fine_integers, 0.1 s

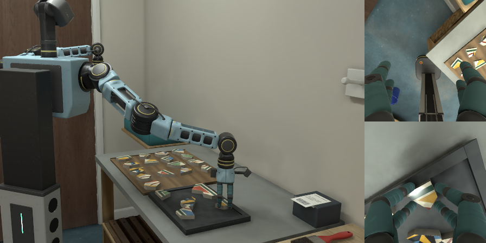R 41 -747 38, 0 0 -100, -97 -26 0, 32, tips 19 -25 131, 19 23 131, -19 24 131, -19 -24 131. L 511 54 327, 0 0 -100, 0 -100 0, 112, tips 19 66 131, 19 -66 131, -19 -66 131, -19 66 131. Base. Camera -1296 -1051 636, 92 33 -22, 34 -94 2
4052,-74713,3753,-24901,19150,-20,3170,1908,-2470,13075,1857,2320,13055,-1857,2381,13056,-1857,-2395,13052,51125,5395,32729,-31393,-6,28,11170,1857,6610,13104,1857,-6609,13104,-1857,-6609,13103,-1857,6613,13101,0,0,0

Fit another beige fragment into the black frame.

4376,-74518,4928,-24806,19265,-8,4364,1817,-2995,13125,1857,2879,13109,-1857,2975,13149,-1857,-2971,13144,51129,5409,32726,-31405,-5,12,11170,1857,6610,13104,1857,-6609,13104,-1857,-6609,13103,-1857,6613,13102,5,-8,4
